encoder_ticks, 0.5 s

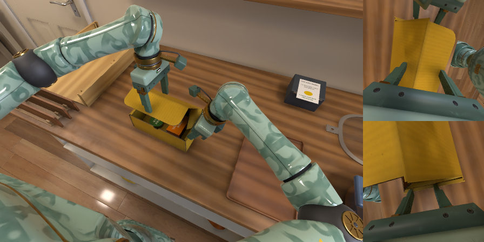R joints 74 56 -65 112 118 -91 -1, 471 -193 90, 8 42 -90, 98 -18 0, 50. L joints 98 -3 -72 70 138 -132 21, 481 -66 187, -9 -6 -99, -98 18 7, 82. Torso joints 309. Base. Camera 144 -269 605, 55 20 -81, 32 -95 -3
2889,2686,1310,3317,3392,1007,2033,50,3160,2019,1230,2842,3614,543,2290,82,309,0,0,2048

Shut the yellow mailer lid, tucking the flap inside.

2886,2683,1306,3311,3391,1004,2030,50,3054,2077,1235,3063,3317,639,2311,72,309,0,0,2048
